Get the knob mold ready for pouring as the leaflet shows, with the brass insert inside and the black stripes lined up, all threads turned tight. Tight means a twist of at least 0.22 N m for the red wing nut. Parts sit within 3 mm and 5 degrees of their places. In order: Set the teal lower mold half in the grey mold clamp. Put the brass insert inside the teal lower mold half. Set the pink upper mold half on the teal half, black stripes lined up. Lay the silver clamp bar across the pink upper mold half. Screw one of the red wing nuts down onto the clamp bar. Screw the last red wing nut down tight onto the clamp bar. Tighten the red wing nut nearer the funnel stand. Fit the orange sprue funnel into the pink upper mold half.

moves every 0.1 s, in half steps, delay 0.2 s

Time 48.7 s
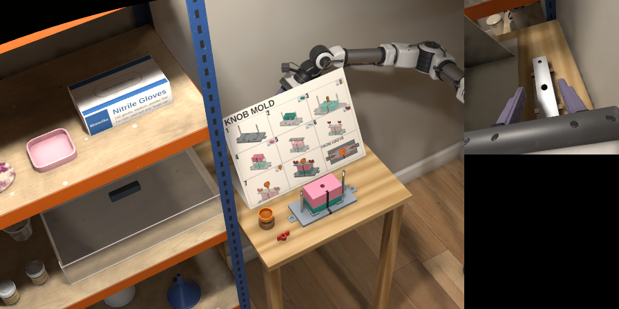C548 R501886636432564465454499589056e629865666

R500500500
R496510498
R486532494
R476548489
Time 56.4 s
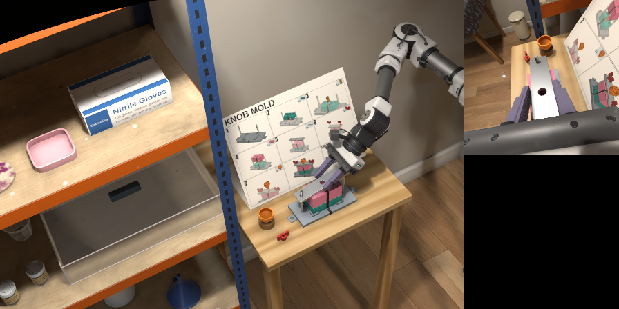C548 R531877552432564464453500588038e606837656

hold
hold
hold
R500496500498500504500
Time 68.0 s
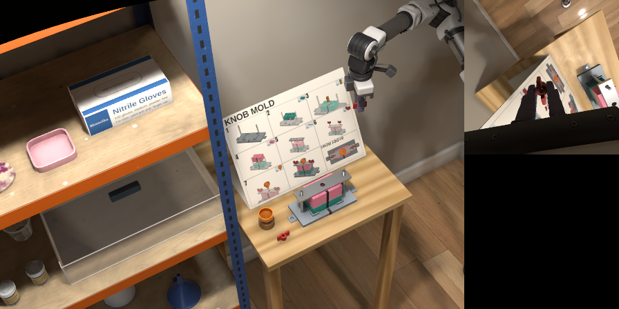C548 R563856604500600501517501402018e631815664

R433484408e404488437
R431486408500498500500e412480430
R428490410
R428494412
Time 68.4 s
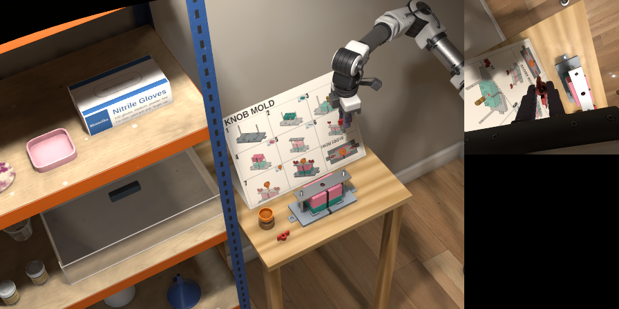C548 R549852584500600501527501404018e609813652

R426500412
R422506414
R420514416
R422524420
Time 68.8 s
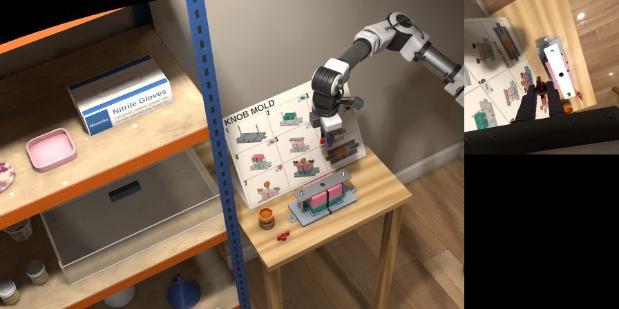C548 R534851565500600501528501404018e592810635

R424538426
R428552434
R443566450
R459574467
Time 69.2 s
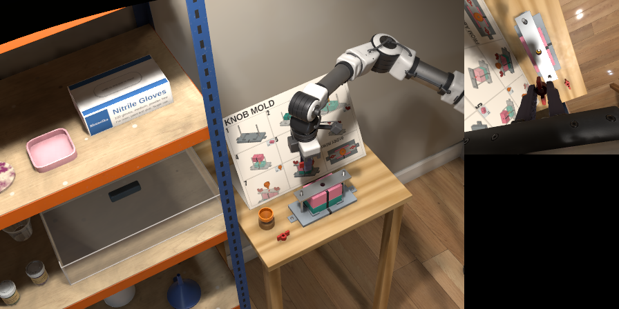C548 R518856549501600501528501404018e579813616

R476560485
R490540496
R498522500
R500512500
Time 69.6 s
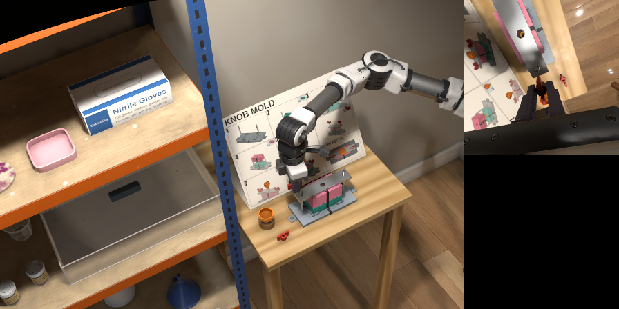C548 R511869543500600501528501404018e573821607

R500506500
hold
hold
hold
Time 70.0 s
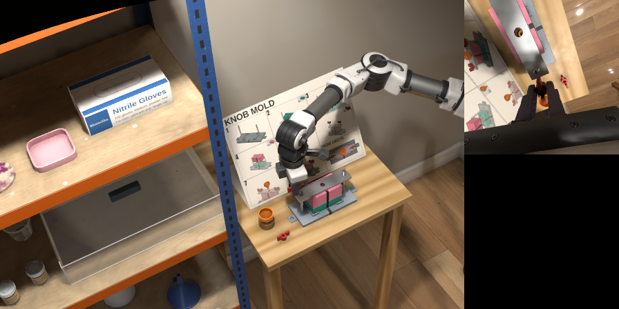C548 R511872543500600501528501404018e573822607

R514504508
R528508515
R528512515498500502500
R518514511
R508516504
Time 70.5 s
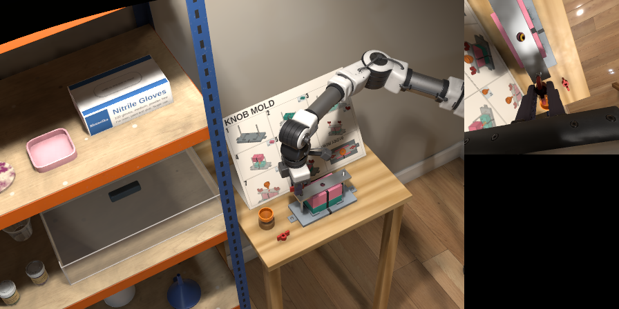C548 R513873544500600501528501404018e574822610

R502516502
R500514500
R500512500
R500508500
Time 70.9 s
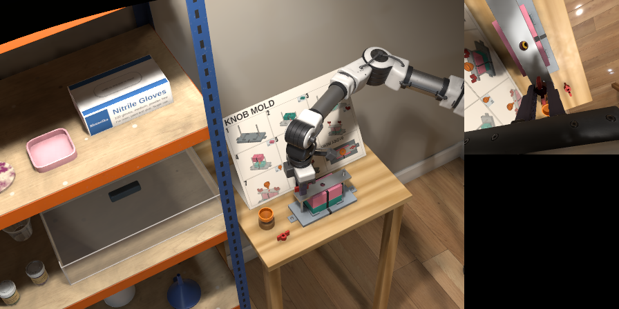C548 R516876545499600500528500404018e575824614

hold
hold
hold
R500500500500522500500
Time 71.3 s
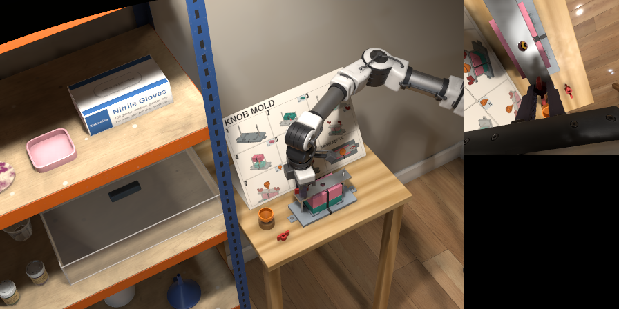C548 R516877545499600500528500404018e574824614

R500504500500558500500
R500506500500586500500
R500506500500596500500
R500506500500598500500
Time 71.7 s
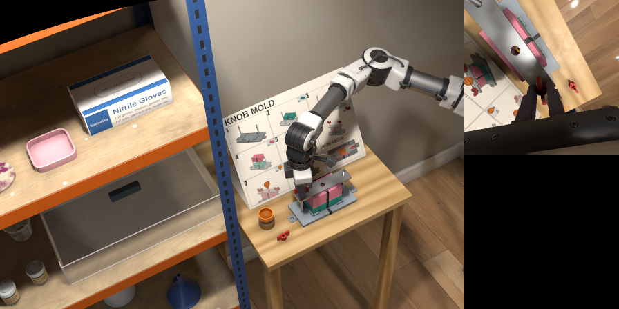C548 R516878545499600500502500400018e575824614

R500508500500598498500
R500508500500598498500
R500506500500596500500
R500506500500596500500
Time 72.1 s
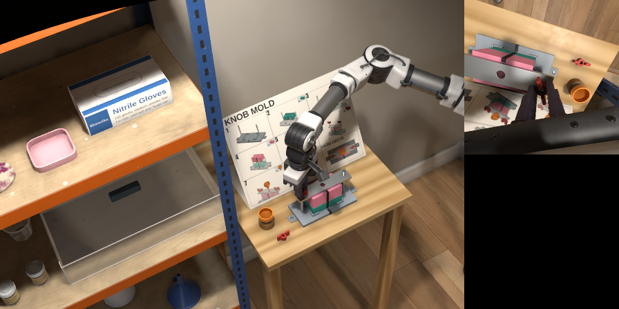C548 R516878546499600500437500422018e575821614

R500506498500598500500
R498506498500598500500
R498508498500598500500
R498506498500598500500
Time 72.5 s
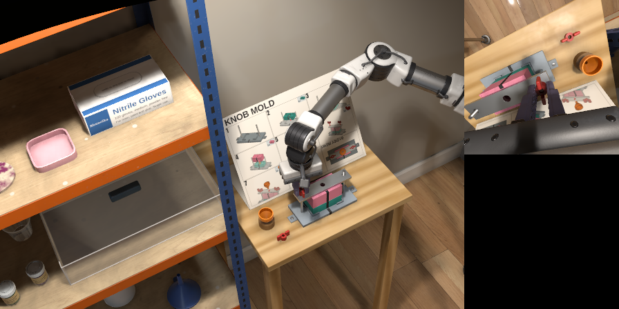C548 R516878546499600500402499480018e576818613

R498506498500598500500
R498506498500596500500
R496506498500596500500
R496506498500598500500
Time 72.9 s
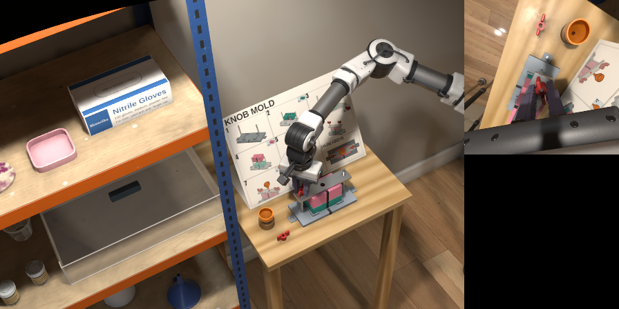C548 R516878546500600500412500548018e577815612

R496506498500598502500
R496506498500598502500
R496506498500584500500
R496506500500548500500
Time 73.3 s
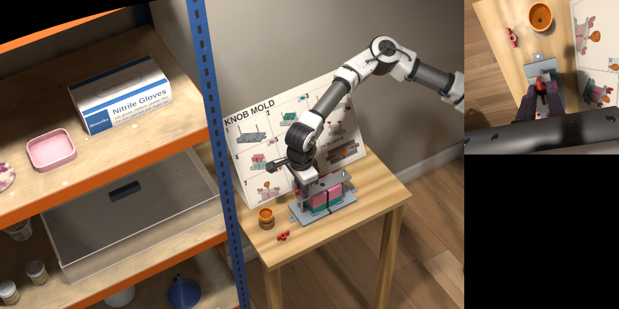C548 R516878546499600500463500593018e578811611

hold
hold
R498502500500500500500
hold
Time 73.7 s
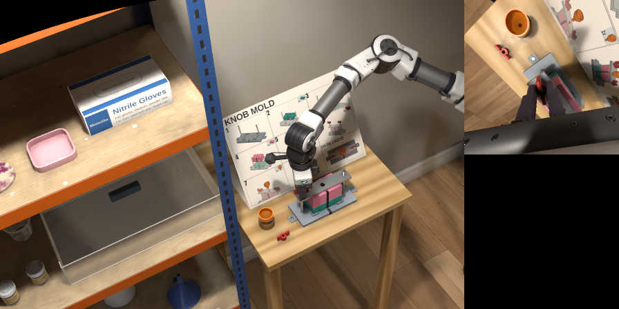C548 R516878545500600500493500600018e578809610

hold
hold
R500500500500500500500
hold
hold
hold
hold
R500500500500500500532
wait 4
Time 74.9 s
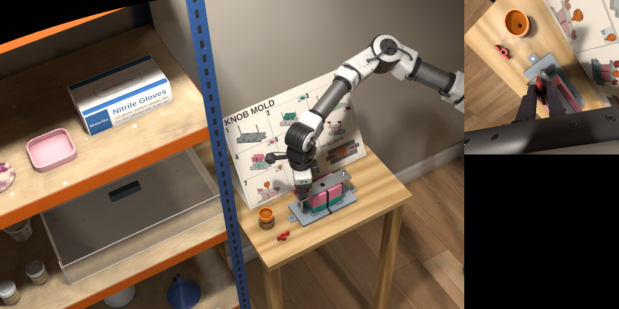C548 R516878545500600500493500600020e578809610

hold
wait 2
R502494496
R506482490500498502500e496508502
R519478481500494502500e496518510
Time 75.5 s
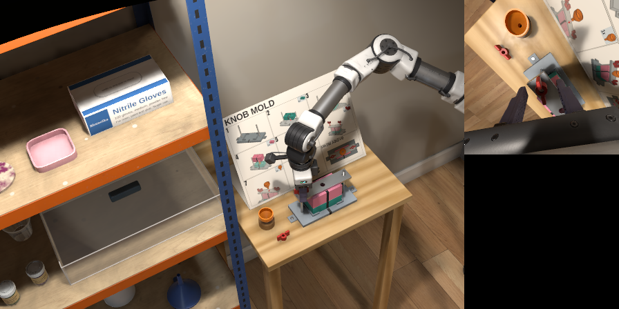C548 R517878545500600500493500600050e578809610

R537488475500484500500e492532516
R539496465500476500500e486538506
R521500455500474500500e480538485
R497502450500474498500
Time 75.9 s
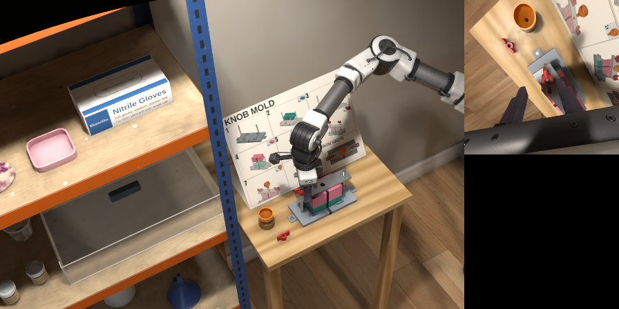C548 R520875542499600500488500599050e578812612

R473502455500474498500
R457502479500474500500
R452500509500474500500
R463500535500474500500
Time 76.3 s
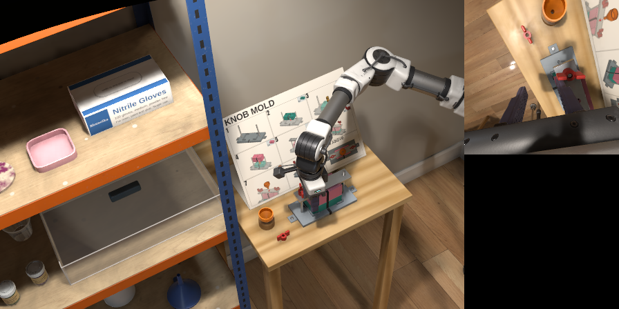C548 R521875533500600500470499595050e574818606

R481500551500474502500
R504500558500474502500
R531500553500474500500
R551500535500476500500
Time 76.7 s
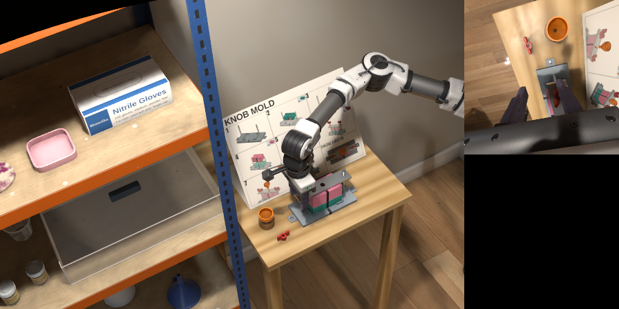C548 R514875538500600500452499588049e573820606

R562502510500476500500
R555500482500474500500
R537500459500474500500
R513500450500474498500
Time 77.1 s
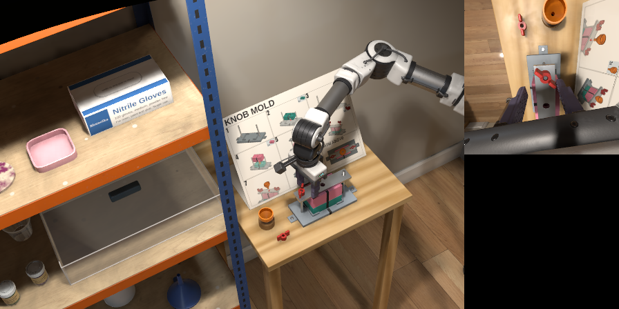C548 R522875545499600500438499578050e577819617

R487500452500474498500
R465502467500474500500
R452502491500474500500
R453502519500474500500
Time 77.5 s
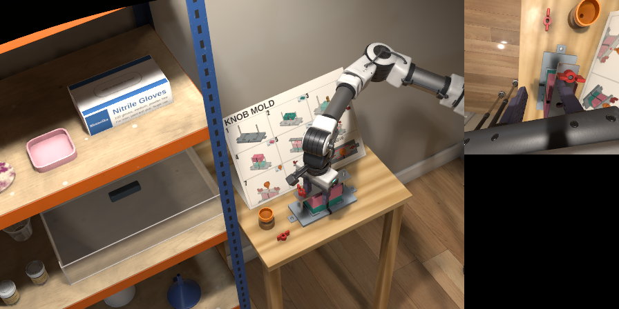C548 R526875537499600500424499565050e575820612

R463500543500474500500
R482500558500476502500
R510500562500476500500
R537500551500474500500
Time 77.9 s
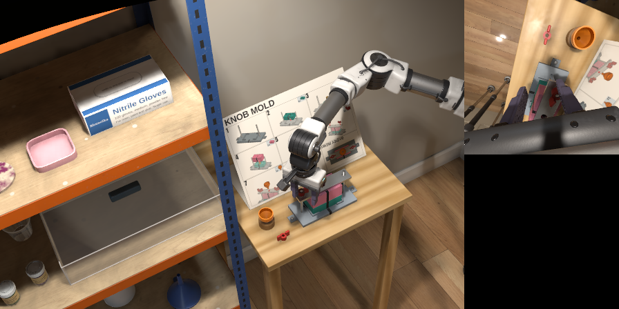C548 R517875539500600500413499549050e573822609

R553500530500474500500
R556500500500474500500
R547502475500474500500
R527500459500474498500
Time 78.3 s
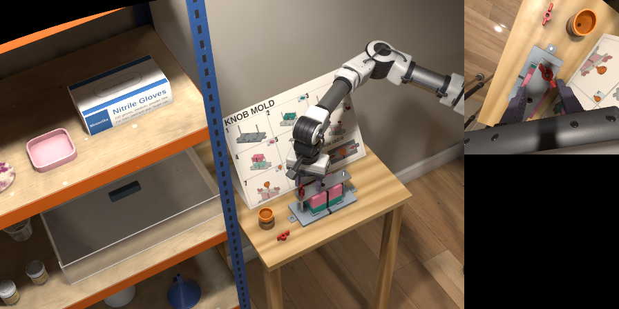C548 R523876549499600500406499533050e578822620

R501500452500474498500
R477500457500476498500
R457502475500474500500
R446502502500474500500e489498472
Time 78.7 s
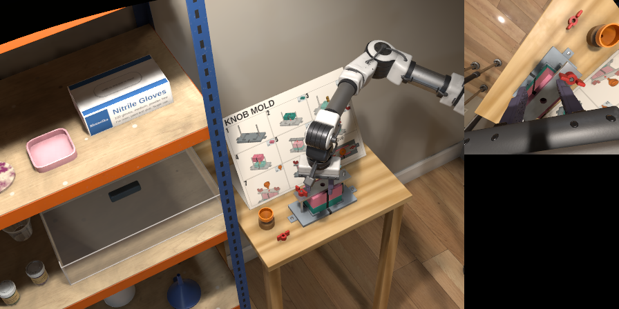C548 R529876542499600500401499515050e577822618

R449500529498474500500
R465500549500476502500
R488500562500476502500
R514500560500474502500
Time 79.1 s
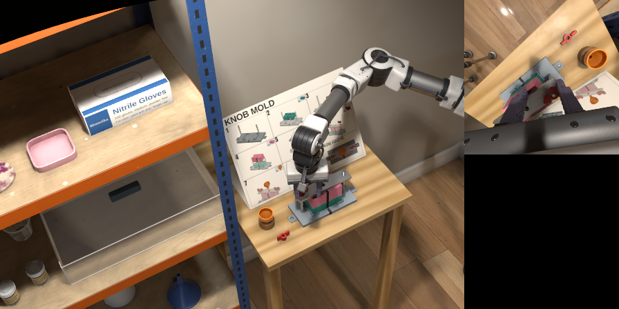C548 R519876541500600500400500496050e574822612

R539500543500474500500
R551502519500474500500
R552502493500474498500
R537500473500474498500
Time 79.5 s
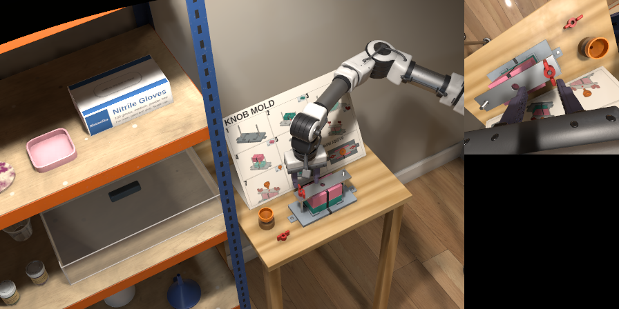C548 R521876553499600500402499478051e578823622

R511500456500474500500
R491500456500474500500
R479500469500474498500
R476500487500480500500
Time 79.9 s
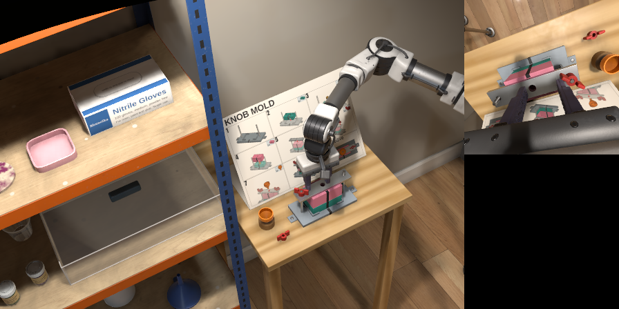C548 R528876549499600500408499460050e579823623

R484502496500490500500
hold
R498500500
hold
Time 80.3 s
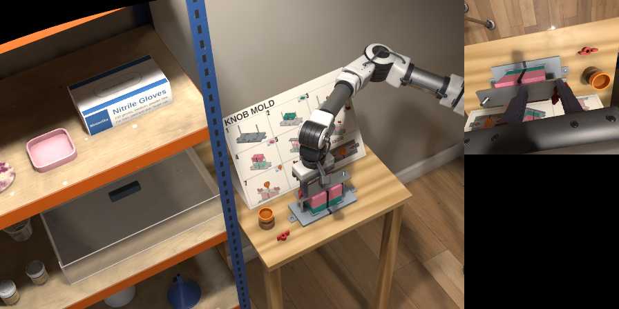C548 R524876545499600500415500448050e576824618

R498488500500496500500
R496464498500490500500
R484442488500476502500
R467436471500454500500
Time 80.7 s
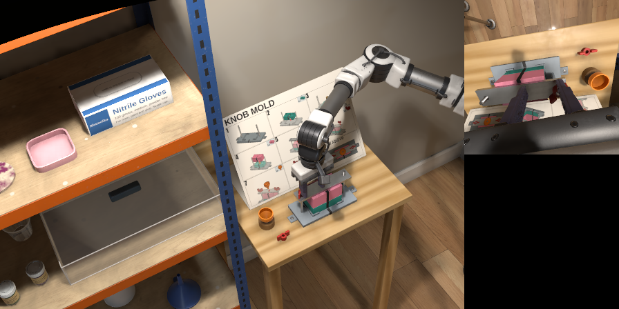C548 R524875545500600500416500446050e576824618

R449450455500438500488
R439476446500428500500
R439506446500426500500
R443534452500424500500
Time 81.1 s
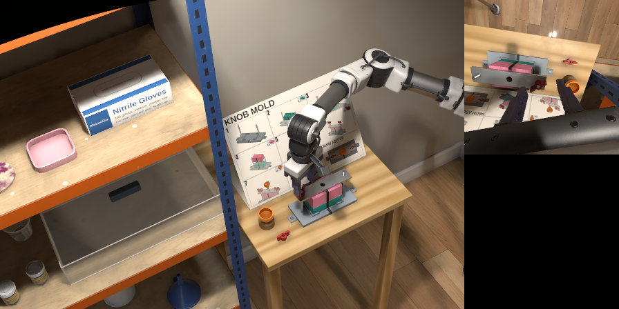C548 R516863538499600500439500421050e574820609

R451556459500424500500
R459574467498424502500
R469582475498428502500
R478586483500436502500
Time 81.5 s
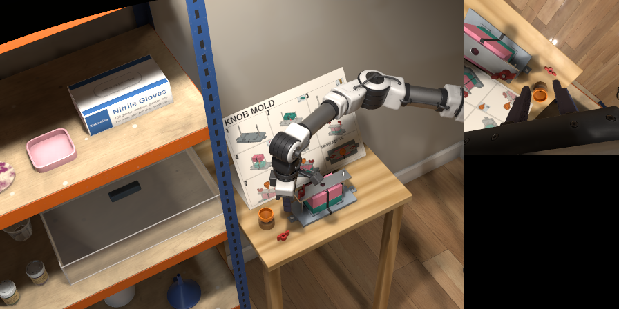C548 R505870528500600500488500401038e569825592

R486576488500450500500
R492558494500470500500
R496536500500486500500
R500514500500496502500
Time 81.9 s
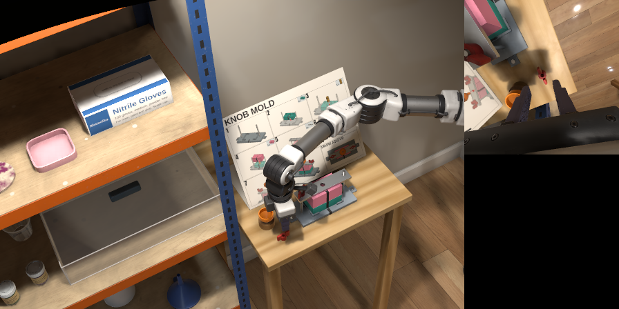C548 R501887525500600500529500404038e567834587

R500504500
hold
hold
R500518500
R500536500
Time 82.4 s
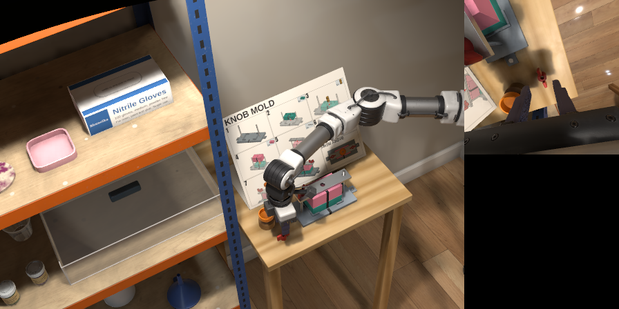C548 R501890525499600500533501405038e566837587

R500550500
R500550500
R500544500
R498534500
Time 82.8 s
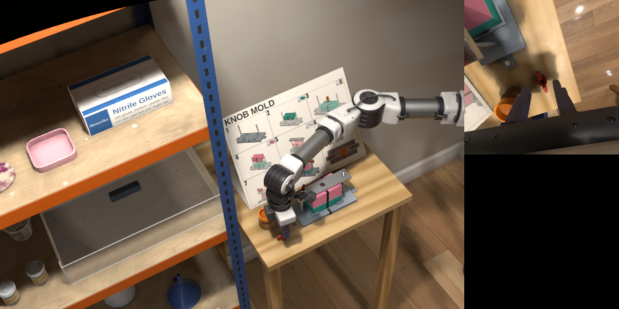C548 R501896525499600500532501405038e566840587

R500518500
hold
R500500500
R498500500500500500471
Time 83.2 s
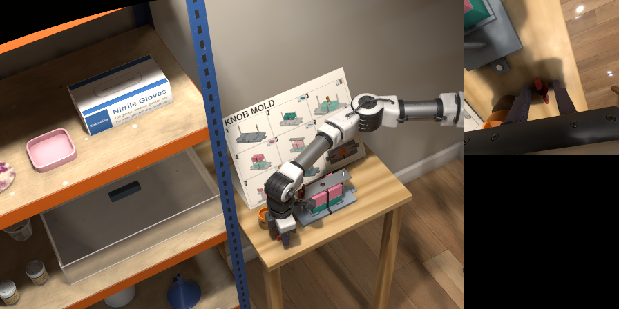C548 R501903525499600500532500405038e566843587

hold
hold
hold
hold
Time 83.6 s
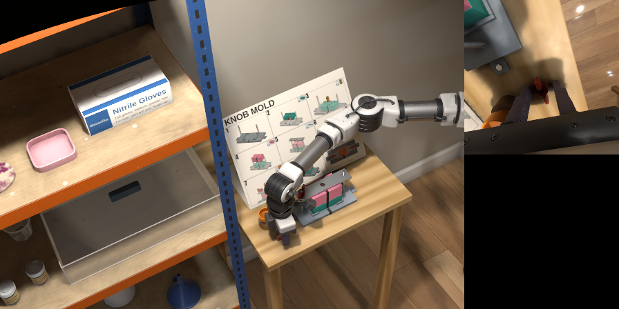C548 R501903525499600500532500405038e566843587

hold
hold
hold
hold
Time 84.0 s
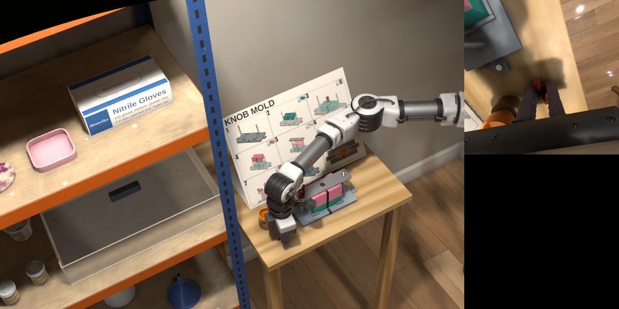C548 R501903525499600500533500405018e566843587

hold
R504470500
R512436500
R526408501500498500500
R542400503500494498500
R554400512500488498500
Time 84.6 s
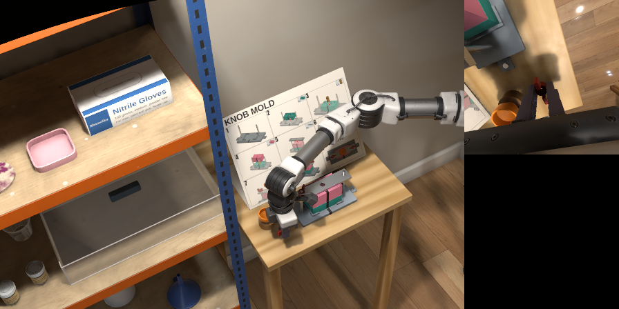C548 R502895525499600500533501405018e566840588

R561404522500482498500
R569414534500478498500
R573422544500476498500
R576436558498476498500
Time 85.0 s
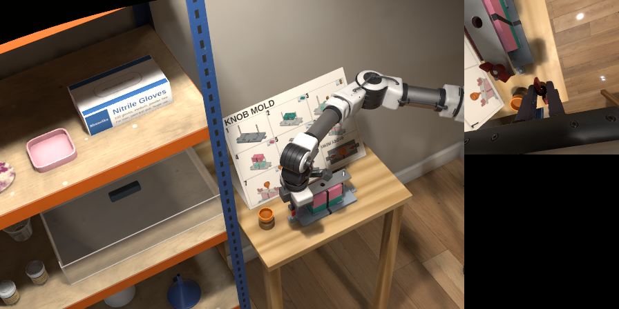C548 R514875528499600500542500409018e569830597

R576448570500476498500
R576472580500482498500
R574492584500488498500
R564518582500494498500
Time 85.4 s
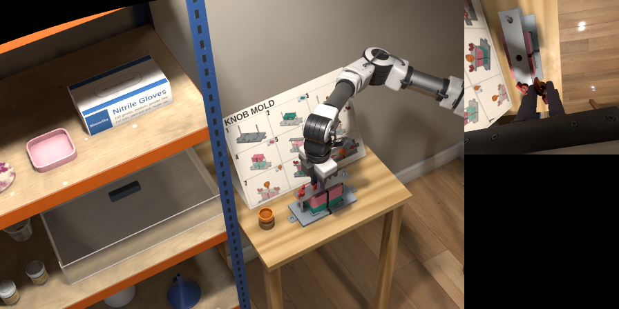C548 R529862540499600500556500417018e574823613

R552538573
R535544551
R519538529500500498500
R508526512
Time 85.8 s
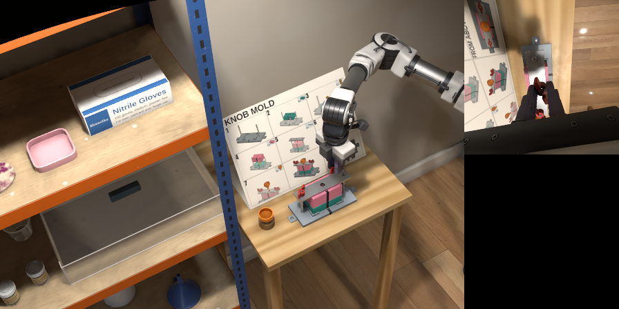C548 R542867556499600500559500419018e584825632

R504516504
hold
hold
hold
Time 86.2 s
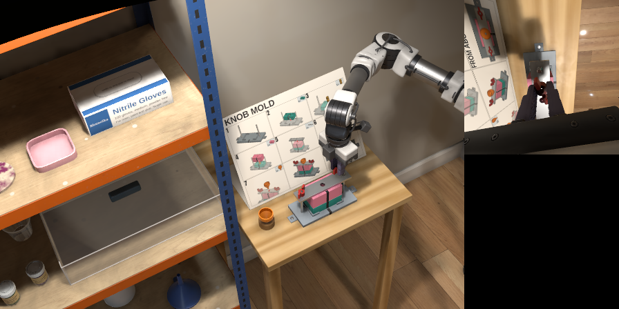C548 R543872558500600500559500420018e586828636

R512504508
R524510517500500502500
R526514517
R518516513
R508516504
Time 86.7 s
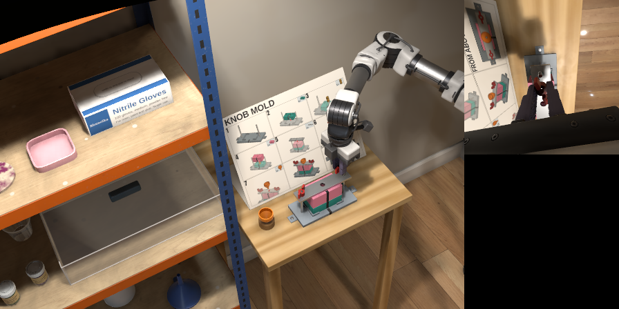C548 R546873560500600500559500419018e588829639

R502514502
R500514500
R500514500
R500508500
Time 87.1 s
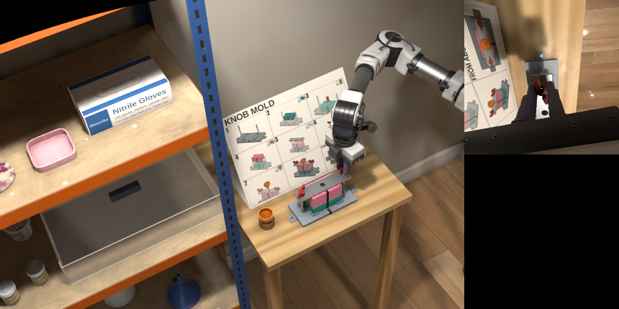C548 R548876562499600500559500420018e589831641

hold
R500500500
hold
R500500500500506500500
R500502500500538500500
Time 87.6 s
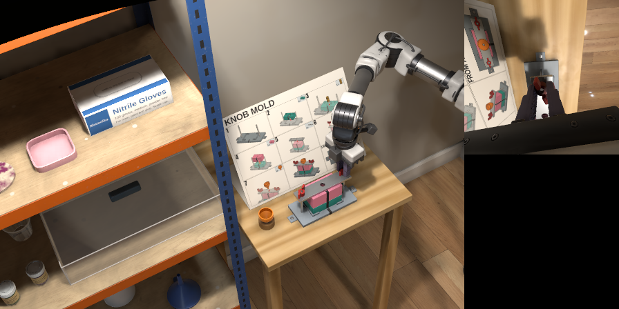C548 R548878562499600500559500420018e589831641

R500504500502574500500
R500506500502594500500
R498504500500598500500
R500506500500598500500
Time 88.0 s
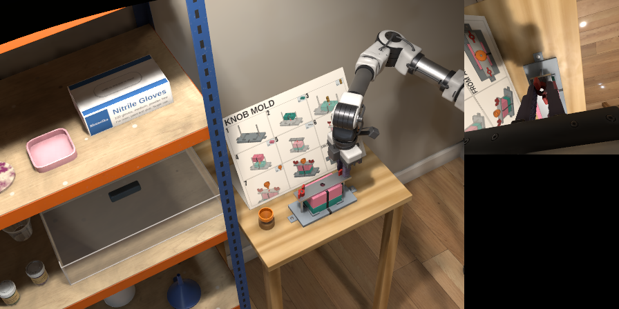C548 R548878562499600500537500407018e589830641

R500506500500596500500
R500506500500596500500
R498506500500598500500
R498506498500598500500
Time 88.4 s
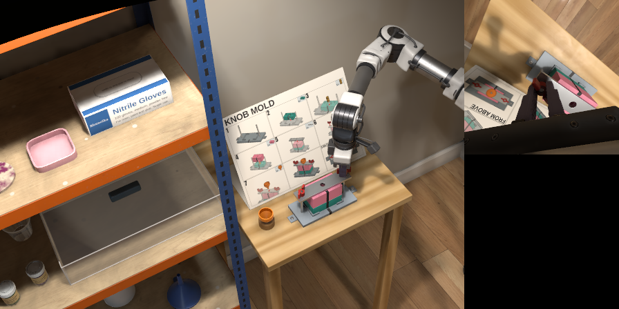C548 R548878562500600500468500405017e591825641

R498506498500598502500
R498506498500598502500
R498504498500598500500
R498506498500598500500
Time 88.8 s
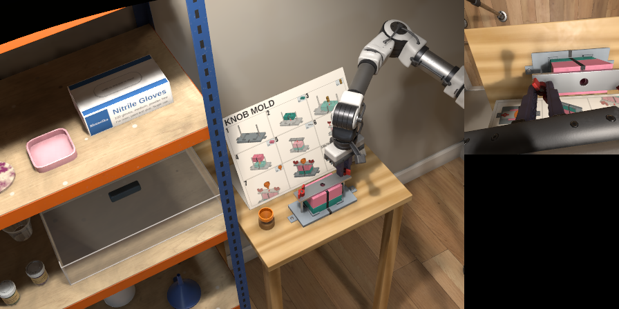C548 R548878562500600500415500448017e592820641

R496506498500596500500
R496506498500596500500
R496504498500598502500
R496506498500598502500
